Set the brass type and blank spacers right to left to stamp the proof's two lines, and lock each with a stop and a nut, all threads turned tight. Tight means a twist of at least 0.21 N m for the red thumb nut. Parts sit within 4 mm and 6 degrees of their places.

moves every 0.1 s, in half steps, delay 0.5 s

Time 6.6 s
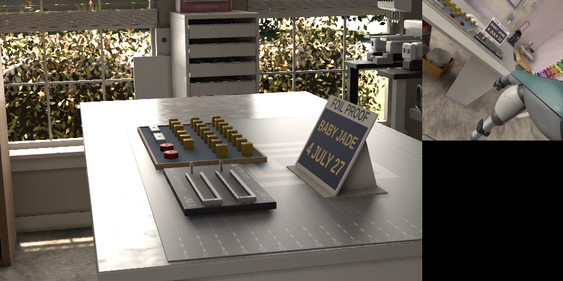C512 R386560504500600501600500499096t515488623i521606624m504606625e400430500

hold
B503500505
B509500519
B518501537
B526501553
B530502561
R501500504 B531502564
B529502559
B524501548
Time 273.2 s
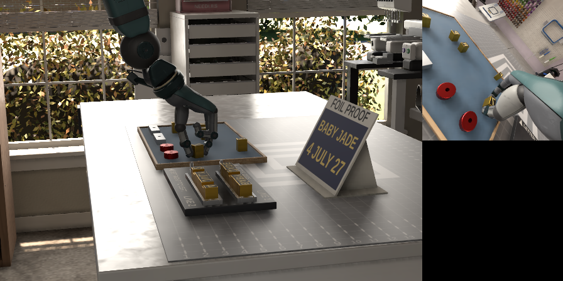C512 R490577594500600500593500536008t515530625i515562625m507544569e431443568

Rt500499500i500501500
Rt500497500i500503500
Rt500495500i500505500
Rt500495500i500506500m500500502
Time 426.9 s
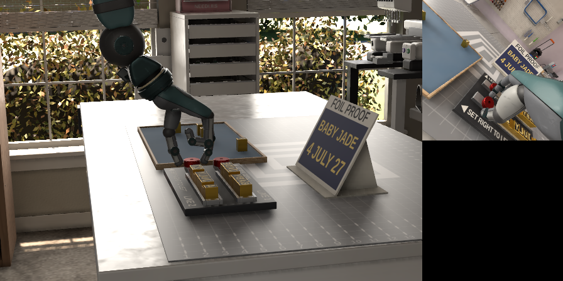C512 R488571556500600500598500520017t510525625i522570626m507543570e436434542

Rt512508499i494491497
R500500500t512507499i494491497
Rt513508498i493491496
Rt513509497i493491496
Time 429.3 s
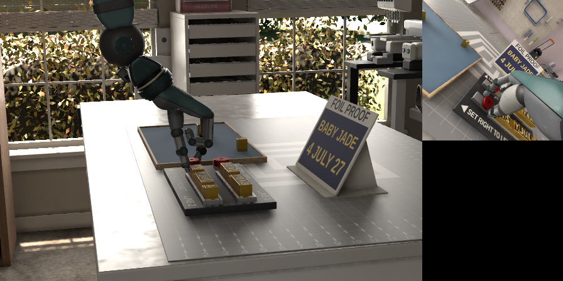C512 R488571556500600500598500520000t501536624i530559625m507543570e436434542

Rt513511496i493489496
Rt512513496i494488496
Rt511514495
Rt510515495i498487496
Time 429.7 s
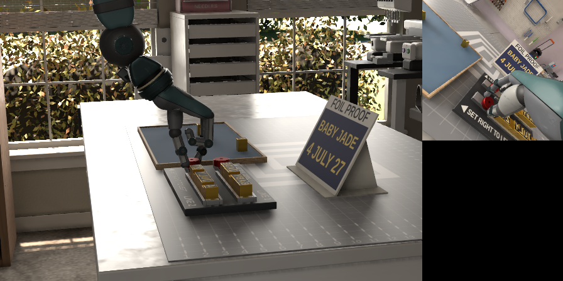C512 R488571556500600500598500520005t505533625i526562626m507543570e436434542

Rt504499500i497502500
Rt503496500i498505500
Rt501496500i499505500
Rt495497500i504503500
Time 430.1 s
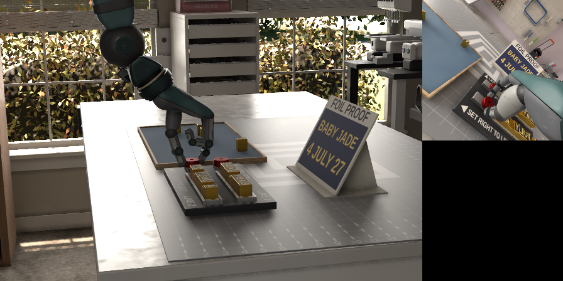C512 R488571556500600500598500520010t513529625i517566626m507543570e436434542

Rt488501500i511499500
Rt483505500i515494500
Rt485508499i514492499
Rt494509499i506491499
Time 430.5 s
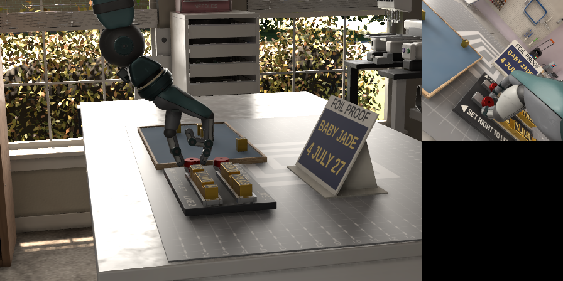C512 R488571556500600500598500520015t517527625i515569626m507543570e436434542

Rt504512499i498489498
Rt510514499i492487497
Rt512509499
Rt512508499
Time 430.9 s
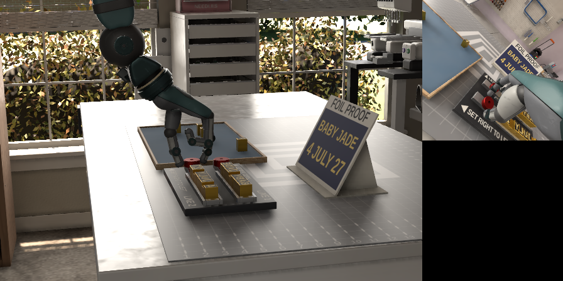C512 R488571556500600500598500520011t500529625i530566626m507543570e436434542

Ri494491497
Rt512509498i493491496
Rt513510497i493490496
Rt513511496i493490495
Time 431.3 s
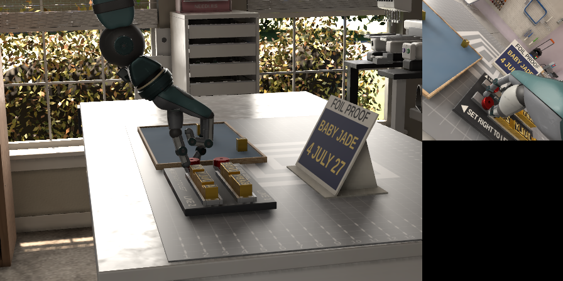C512 R488571556500600500598500520000t501536624i529560625m507543570e436434542

Rt513512495i494488495
Rt512514495i495487495
Ri497486496
Rt504500500i497501500
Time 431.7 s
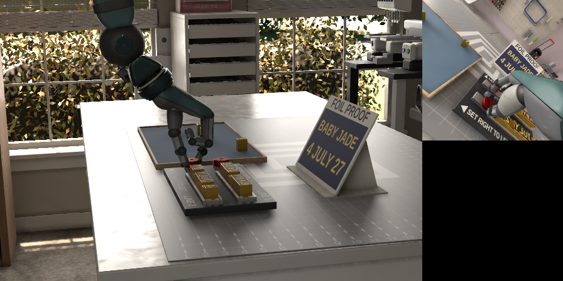C512 R488571556500600500598500520006t505532625i525563626m507543570e436434542

Rt502497500i498504500
Rt502495500i499505500
Rt498496500i502503500
Rt491499500i508501500
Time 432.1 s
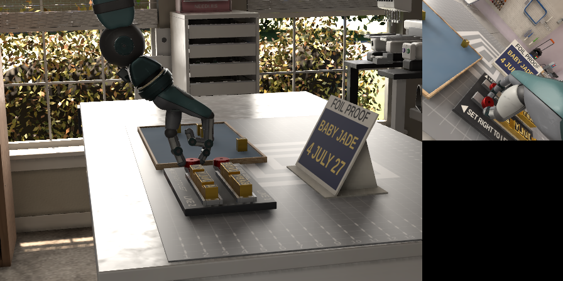C512 R488571556500600500598500520010t514529624i517566625m507543570e436434542

Rt484504500i514496500
Rt484508500i515493500
Rt490509499i509492499
Rt501511499i501490499
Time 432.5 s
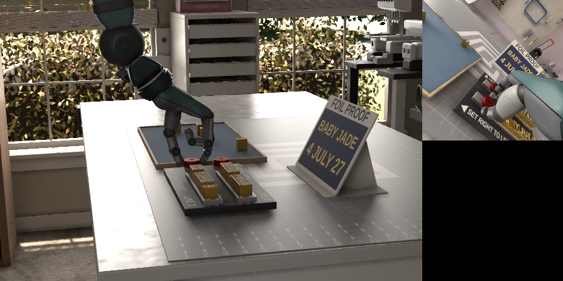C512 R488571556500600500598500520016t517526625i515570625m507543570e436434542

Rt509513498i494487497
Rt511513498i492486496
Rt512508499i494491497
R500500500i494491497
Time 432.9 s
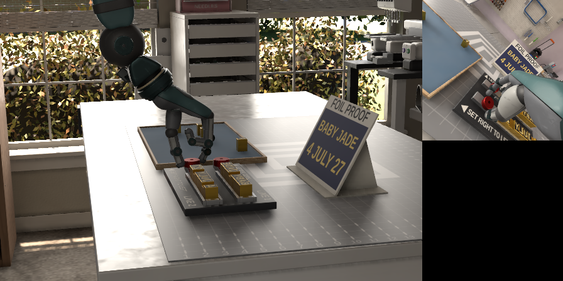C512 R488571556500600500598500520011t500529625i531566626m507543570e436434542

Rt513508498
Rt513509497i494491496
Rt513510497i493490496
Rt513511496i492489495
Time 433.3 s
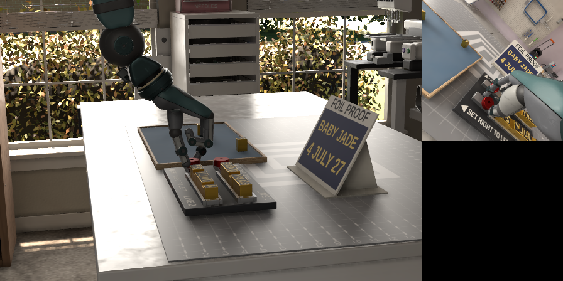C512 R488571556500600500598500520001t501536624i529560625m507543570e436434542

Rt512513496
Rt511514495i495487496
Rt509515495
Rt504498499i498502500
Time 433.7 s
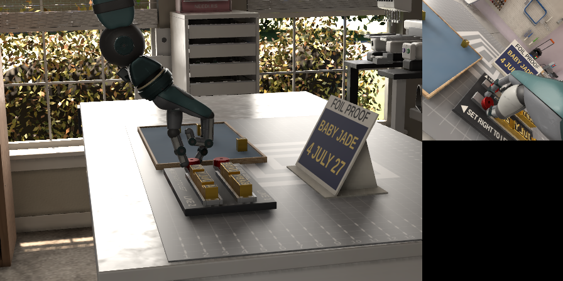C512 R488571556500600500598500520006t506532624i526563626m507543570e436434542

Rt501495500i499505500
Rt500495500i501505500
Rt494498500i506503500
Rt487502500i513498500
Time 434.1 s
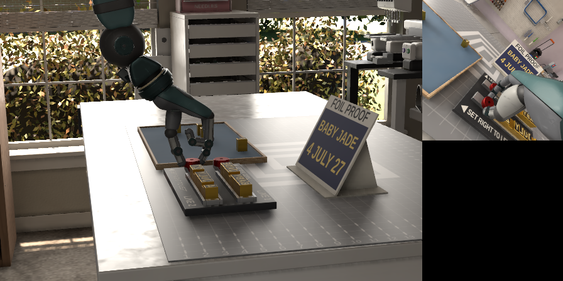C512 R488572556500600500598500520010t515529624i516566625m507543570e436434542

Rt483506500i515494500
Rt487509500i512492500
Rt496510500i504491499
Rt505512499i496488498
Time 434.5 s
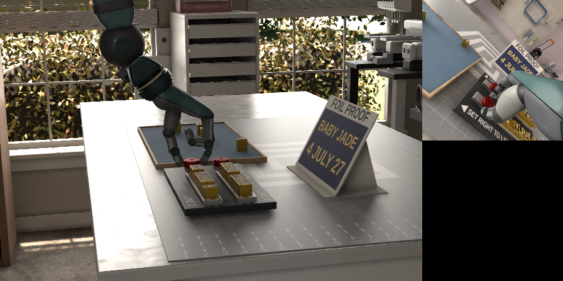C512 R488572556500600500598500520017t516525624i515571625m507543570e436434542

Rt511514498i492486496
Rt512508499i494490497
Ri494491497
Rt512508499
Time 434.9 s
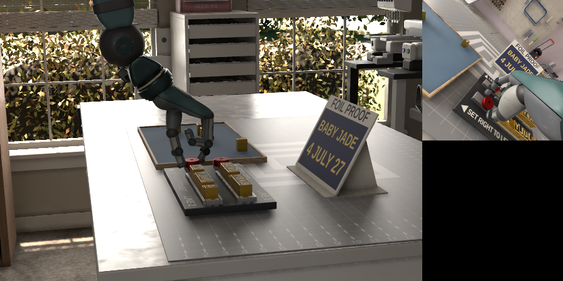C512 R488571556500600500598500520008t499531624i532564626m507543570e436434542

Rt512509498i493491496
Rt513510497i493490496
Rt514511496i493490496
Rt513512495i493488495
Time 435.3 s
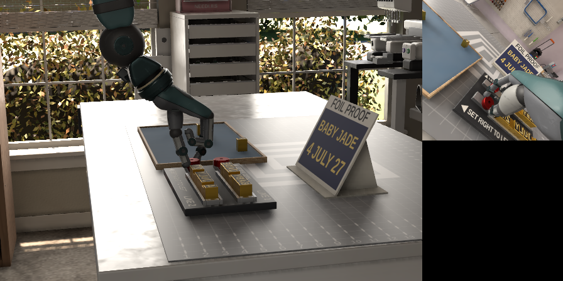C512 R488571556500600500598500520002t502535624i529560625m507543570e436434542

Rt512514495
Rt510515495i497487496
Rt504499500i498501500
Rt502497500i498504500
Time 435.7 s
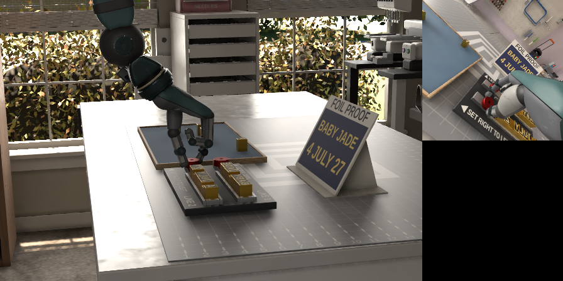C512 R488571556500600500598500520007t507531625i524564626m507543570e436434542

Rt501495500i499505500
Rt497497500i503503500
Rt490500500i510500500
Rt484505500i515495500
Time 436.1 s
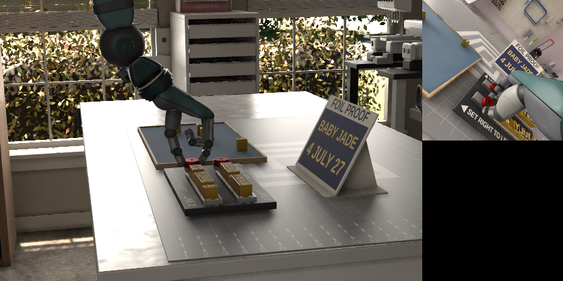C512 R488572556500600500598500520011t516529625i516566625m507543570e436434542

Rt484508500i514493500
Rt492509499i508492499
Rt502511499i499490498
Rt510514498i493486497
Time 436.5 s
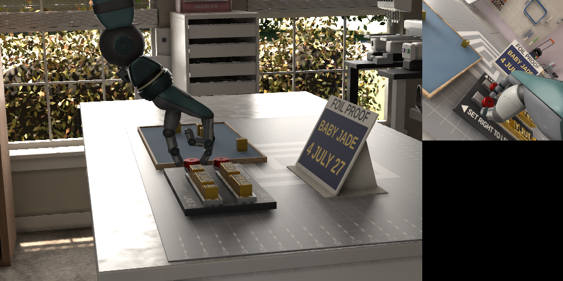C512 R488571556500600500598500520017t515525625i517571626m507543570e436434542

Rt511513498i493487496
Rt512508499i494491497
Rt512507499i494491497
Rt513508498i493491496
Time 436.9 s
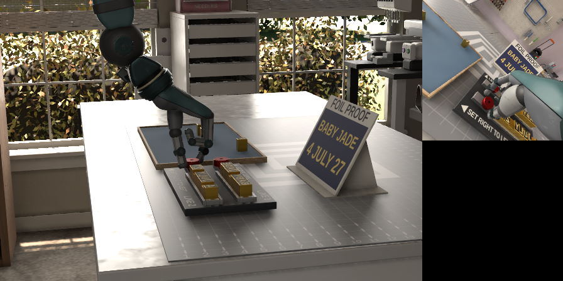C512 R488571556500600500598500520005t499533625i532563625m507543570e436434542

Rt513509497i493491496
Rt514510496i493490495
Rt513512496i493489496
Rt512513496i494488496
